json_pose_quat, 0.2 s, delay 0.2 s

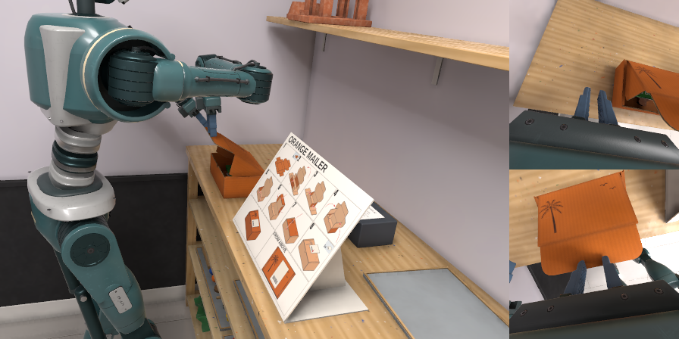R 419 92 1012, 9 -3 -100, -33 -95 0, 30. L 508 282 969, 60 -24 -77, -34 -94 3, 15. Base. Camera -246 -1032 1408, 56 74 -37, 81 -58 8
{"right": {"position": [0.419, 0.092, 1.012], "rotation": [0.008, 0.985, -0.165, 0.049], "gripper": 0.030}, "left": {"position": [0.508, 0.282, 0.969], "rotation": [0.071, 0.927, -0.157, 0.333], "gripper": 0.015}, "base": [0.000, 0.000, 0.000]}

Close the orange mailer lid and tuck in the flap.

{"right": {"position": [0.399, 0.098, 0.976], "rotation": [0.008, 0.985, -0.165, 0.050]}, "left": {"position": [0.557, 0.262, 0.973], "rotation": [0.154, 0.963, -0.165, 0.148], "gripper": 0.011}}
